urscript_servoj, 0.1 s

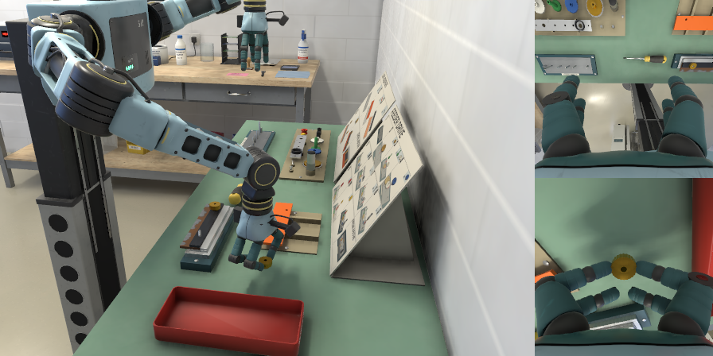R joints 79 51 -111 86 -95 60 -32, 484 -296 28, -1 0 -100, -35 -94 0, 22, tips 19 -19 109, 19 19 110, -19 13 107, -19 -13 106. L joints 113 59 -91 121 -70 100 -26, 382 199 355, 0 0 -100, 0 -100 0, 112, tips 19 66 131, 19 -66 131, -19 -66 131, -19 66 131. Torso joints 842. Base. Camera 638 -1050 577, -16 90 -41, 98 18 0
servoj([1.3814, 0.8939, -1.9404, 1.4993, -1.6621, 1.0525, -0.5659]) # right
rq_move(204) # right
set_thumb([0.019, -0.019, 0.109]) # right
set_index([0.019, 0.019, 0.110]) # right
set_middle([-0.019, 0.013, 0.107]) # right
set_ring([-0.019, -0.013, 0.106]) # right
servoj([1.9695, 1.0247, -1.5806, 2.1147, -1.2204, 1.7430, -0.4511]) # left
rq_move(0) # left
set_thumb([0.019, 0.066, 0.131]) # left
set_index([0.019, -0.066, 0.131]) # left
set_middle([-0.019, -0.066, 0.131]) # left
set_ring([-0.019, 0.066, 0.131]) # left
set_torso([0.842])
set_base([0.000, 0.000, 0.0000])

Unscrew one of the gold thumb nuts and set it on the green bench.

servoj([1.3189, 0.8538, -1.9489, 1.4334, -1.6809, 0.9878, -0.5745]) # right
rq_move(238) # right
set_thumb([0.019, -0.015, 0.108]) # right
set_index([0.019, 0.013, 0.106]) # right
set_base([0.000, 0.000, 0.0002])
